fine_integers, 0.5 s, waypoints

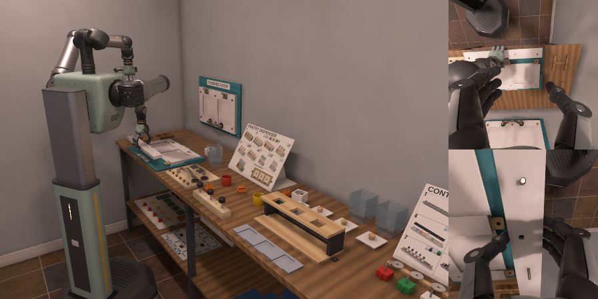R 519 75 919, 0 0 -100, -85 52 0, 47, tips 0 -28 144, 23 37 146, 0 37 147, -23 37 146. L 577 192 1279, -1 0 -100, 63 77 -1, 76, tips 0 48 145, 23 -46 147, 0 -46 146, -23 -46 147. Base. Camera -1225 -1312 1619, 86 40 -32, 42 -91 0
51886,7494,91899,15354,-27396,-7,4715,0,-2824,14356,2303,3675,14627,0,3662,14650,-2303,3652,14642,57726,19199,127857,-10529,-29478,110,7601,0,4801,14454,2303,-4582,14670,0,-4570,14632,-2303,-4586,14686,0,0,0

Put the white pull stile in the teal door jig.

51897,8013,88306,15345,-27409,-15,3278,0,1482,12149,2303,984,14009,0,676,13853,-2303,474,13742,57725,19244,127850,-10524,-29476,94,7648,0,4807,14445,2303,-4616,14670,0,-4605,14632,-2303,-4621,14686,48,3,1
